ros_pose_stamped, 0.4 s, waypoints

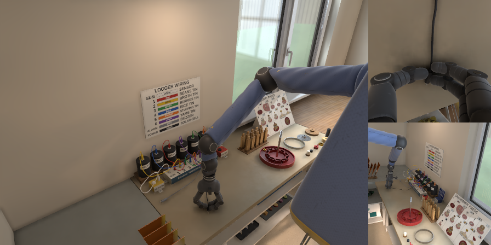R 584 123 2, -7 5 -100, -50 -87 -1, 3, tips 0 -14 158, 15 12 159, -15 11 160. Base. Camera -91 650 937, 76 -45 -46, -52 -85 -3
pose: {position: {x: 0.5839, y: 0.1230, z: 0.0022}, orientation: {x: -0.966, y: 0.257, z: 0.038, w: 0.014}}
gripper: {position: 0.0033}
thumb: {thumb_x: 0.0000, thumb_y: -0.0145, thumb_z: 0.1581}
index: {index_x: 0.0152, index_y: 0.0116, index_z: 0.1588}
middle: {middle_x: -0.0152, middle_y: 0.0111, middle_z: 0.1600}
base: {forward: 0.0000, left: 0.0000, turn_left: 0.000}

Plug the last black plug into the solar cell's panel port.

pose: {position: {x: 0.5850, y: 0.1214, z: 0.0079}, orientation: {x: -0.966, y: 0.256, z: 0.039, w: 0.014}}
gripper: {position: 0.0000}
thumb: {thumb_x: 0.0000, thumb_y: 0.0025, thumb_z: 0.1471}
index: {index_x: 0.0152, index_y: -0.0014, index_z: 0.1517}
middle: {middle_x: -0.0152, middle_y: -0.0039, middle_z: 0.1510}
